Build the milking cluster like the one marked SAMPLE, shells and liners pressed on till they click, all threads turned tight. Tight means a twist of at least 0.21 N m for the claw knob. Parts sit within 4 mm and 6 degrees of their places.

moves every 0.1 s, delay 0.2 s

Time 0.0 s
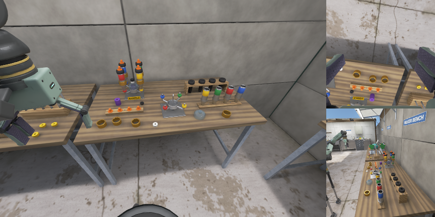C541 R441566299500600500404500472120e420548223 E483540

hold
B502498499
B509494497
B518488495
B527481492
B535475490
B542470488
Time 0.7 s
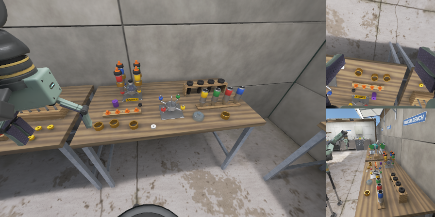C541 R441566299500600500404500472120e419548221 E483540

B547466486
B551463484
B555460483
B556459483
B556459484
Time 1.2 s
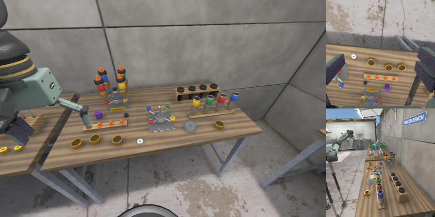C541 R441566299500600500404500472120e419548219 E483540

B553462484
B552463484
B547466486
B542470488
B534475490
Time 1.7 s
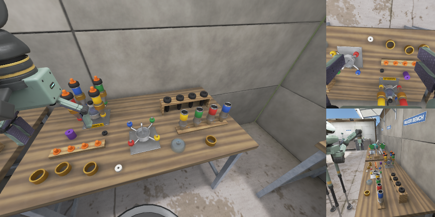C541 R441566299500600500404500472120e419548219 E483540

B526481492
B517488494
B508495497
hold
hold
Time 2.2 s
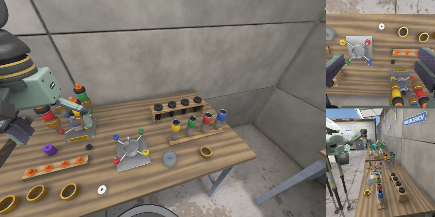C542 R441566299500600499404500472120e420547222 E483540

hold
hold
R495504502500497500460
R489508505500494500460
R479515508500489500460
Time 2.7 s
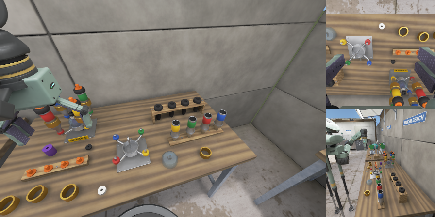C541 R441566299500600500404500471120e420548223 E483540

R471522511500485500460
R466526512500483500460
R463527512500481500467e498506497
R461528511501480501500e498506498
R461528510501480501500
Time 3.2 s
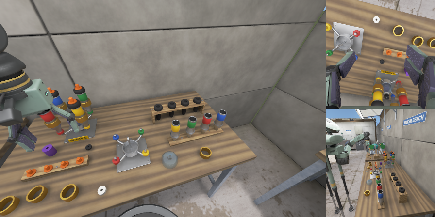C541 R427576304501600499414500449085e418551223 E483540

R462528510501481501500
R461528510500480501500
R461528510500480501500
R462528510500480501500
R461529511501480501500
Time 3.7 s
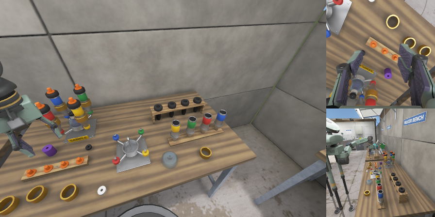C541 R407591310501600499438500422066e416556224 E483540

R462528513501481501500
R462529514501481501500
R463529515500480501500
R463530517500480501500
R464530519501480501500
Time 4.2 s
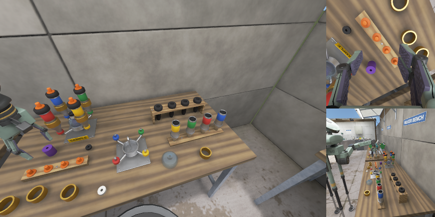C541 R387607316501600500469500405066e413562230 E483540

R466530521501480501500
R467530523500480501500
R469531526500481501500
R472532528501481501500
R477530525501483501500
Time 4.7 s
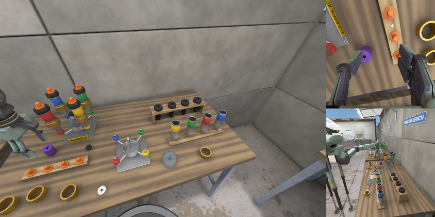C541 R369623327501600499504499400066e410569245 E483540

R483526521501487501500
R490519514500492501500
R495513508500495501500
R498506503
R499502501
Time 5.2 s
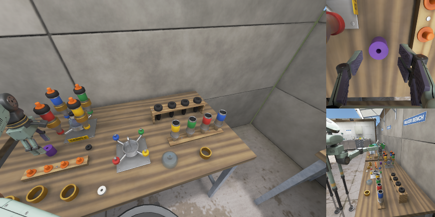C541 R359636337501600499528499404066e410577262 E483540

hold
hold
R501504501
R501509501501500500500
R501514501
R500515500
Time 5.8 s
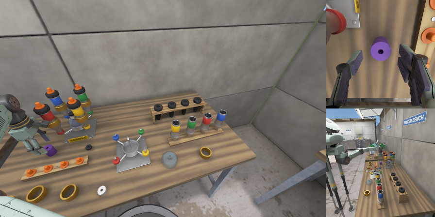C541 R359638338500600500529500404066e410578263 E483540

R500511500
R500507500
hold
R500502500
hold
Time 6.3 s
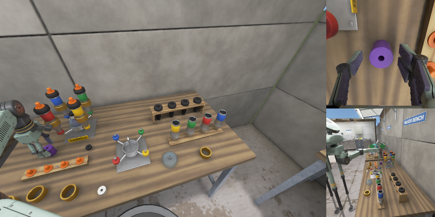C541 R359644338500600500529500404066e410581262 E483540

hold
R500499500500500500469
hold
hold
hold
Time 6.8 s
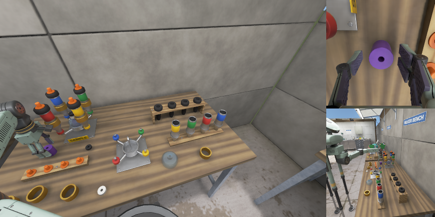C541 R359644338500600500529500404065e410582262 E483540

hold
hold
hold
hold
R500499500
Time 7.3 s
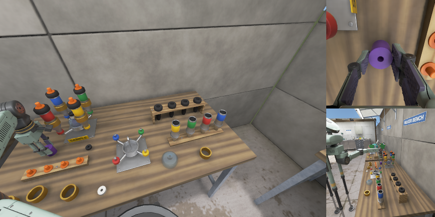C541 R359644338500600500529500404040e410582262 E483540

R500494500
R501486499500501500500
R506477494500504500500
R513471487500507500500
R524469480500512500500
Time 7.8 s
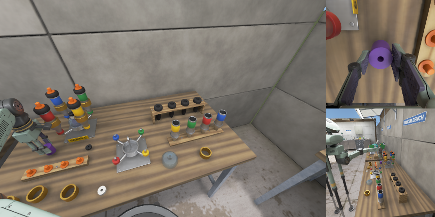C541 R360641338500600500528500404040e410580262 E483540

R533472475500517500500
R538476476499519499500
R542479478499519499500
R544482484499519499500
R546484488499520499500
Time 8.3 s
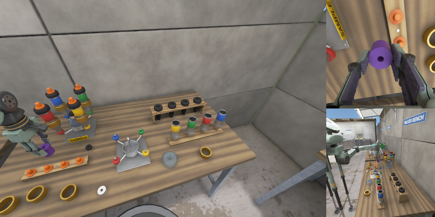C541 R375626327499600501502501400040e409571244 E483540

R547486493499519498500
R548486498500520499500
R547486503500520499500
R547487506500519499500
R548488510499519499500
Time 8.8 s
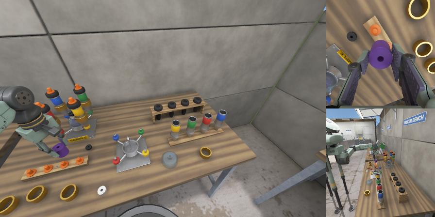C541 R399618322499600501467500406040e411567233 E483540

R546489512499519499500
R546489513500520499500
R545489514500519499500
R545489514500519500500
R544490514500519500500
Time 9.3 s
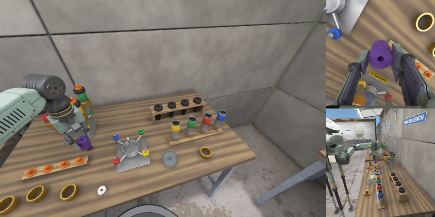C541 R423611327500600500436500423040e411563238 E483540

R545490514500519499500
R545491513500519499500e503493527
R546492511500519499500e504493527
R544493509500518500500e504494525
R538496506500516500500e504497523
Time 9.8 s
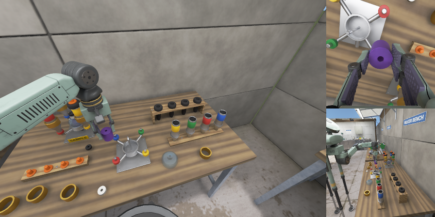C541 R447606334500600500414500449040e412560251 E483540

R531499503500513499500
R520503501500508499500
R511504501500504499500
R504503500500502500500
R501501500
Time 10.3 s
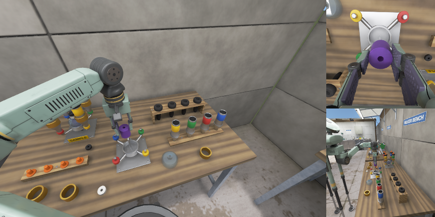C541 R463605337500600500404500470040e414558262 E483540

hold
R500500500
R500501500
R500504500
R500507499
R500509499
R500509500
